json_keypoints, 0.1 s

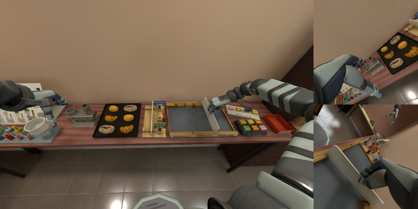R 481 -422 87, 13 10 -99, 16 98 12, 0, tips 13 32 104, 20 44 106, 5 44 105, -8 37 47. L 458 250 280, 0 1 -100, -100 0 0, 81, tips 13 10 103, 18 -89 104, 3 -90 105, -11 -90 102. Base. Camera 132 -19 581, 68 -16 -71, -23 -97 0
{"right": {"points": [465.1, -434.6, 205.0, 479.6, -432.2, 85.5, 482.8, -412.6, 88.0], "thumb": [12.5, 32.3, 104.4], "index": [20.2, 44.5, 105.5], "middle": [5.2, 44.4, 104.9], "ring": [-8.3, 36.6, 47.1]}, "left": {"points": [457.8, 248.8, 400.1, 407.4, 249.9, 280.2, 508.0, 249.9, 280.0], "thumb": [12.6, 10.3, 103.3], "index": [17.7, -89.0, 104.3], "middle": [3.4, -89.5, 105.3], "ring": [-10.5, -90.1, 102.1]}, "base": [0.0, 0.0, 0.000]}

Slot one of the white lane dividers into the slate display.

{"right": {"points": [466.0, -433.3, 202.7, 478.6, -432.1, 83.0, 482.3, -412.6, 85.2], "thumb": [13.4, 41.5, 101.3], "index": [18.9, 40.0, 103.9], "middle": [4.8, 40.2, 102.8], "ring": [-8.3, 36.7, 47.1]}, "left": {"points": [457.7, 248.7, 400.2, 407.2, 249.6, 280.3, 507.8, 249.7, 280.2]}}
